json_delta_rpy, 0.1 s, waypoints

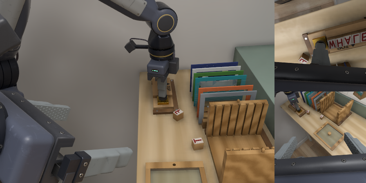R 376 -139 269, 53 58 -62, 72 -69 -4, 110. L 505 244 50, 0 0 -100, 39 92 0, 0. Camera 451 -374 488, -3 82 -57, 100 -2 -8

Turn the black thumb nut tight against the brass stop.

{"right": {"position": {"x": 0.6, "y": 0.9, "z": 0.2}}, "left": {"position": {"x": -0.4, "y": -0.1, "z": -5.0}, "rotation": {"roll": -0.2, "pitch": -0.3, "yaw": -43.2}}}
